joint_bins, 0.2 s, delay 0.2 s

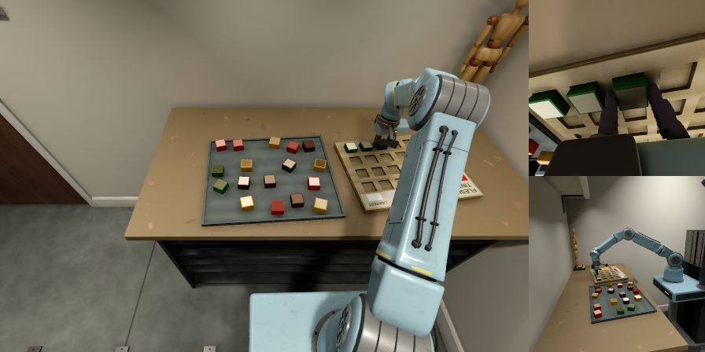R joints 25 56 8 69 -25 64 -40, 664 -229 40, 1 0 -100, 12 -99 0, 35. Torso joints 480. Base. Camera 16 183 662, 63 -1 -78, -2 -100 0

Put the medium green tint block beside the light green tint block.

128 128 128 129 128 127 128 177 128 128 128 128
